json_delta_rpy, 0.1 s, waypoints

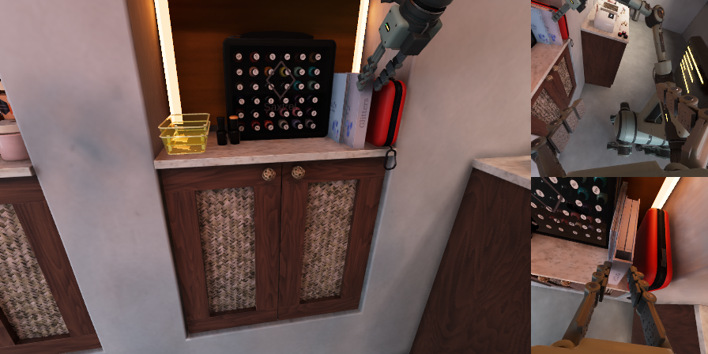R 739 -356 165, 71 0 -70, 0 -100 0, 30. L 419 126 308, -9 -84 -54, -89 -18 42, 116. Camera 160 -15 195, 91 -15 -39, -16 -99 0

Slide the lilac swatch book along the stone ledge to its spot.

{"right": {"position": {"x": -0.1, "y": -0.1, "z": 0.0}, "rotation": {"roll": 0.0, "pitch": -0.1, "yaw": 0.4}, "grip": 0.37}, "left": {"position": {"x": -0.2, "y": 0.2, "z": 0.0}}}
